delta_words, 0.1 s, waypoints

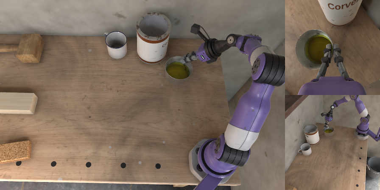R 174 705 495, -58 79 21, 49 12 86, 4. Camera 799, 1 90 44, 100 -2 0

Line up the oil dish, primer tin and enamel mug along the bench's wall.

R right 45 down 1 away 22 cw 21 close 4
